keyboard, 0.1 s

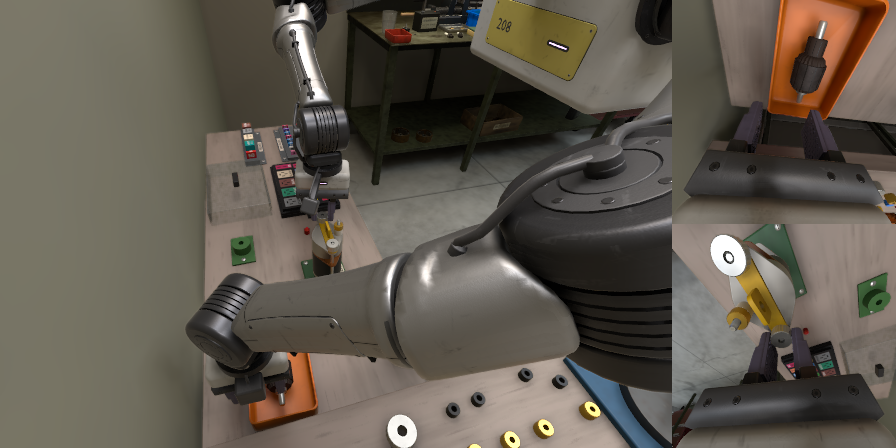R -16 426 487, 0 100 0, -100 0 -2, 21. L -100 489 183, 0 100 0, 97 0 23, 50. Base. Camera 591, 2 69 73, 100 -3 0

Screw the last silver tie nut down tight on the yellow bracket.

R> d3 s1 e13 x21
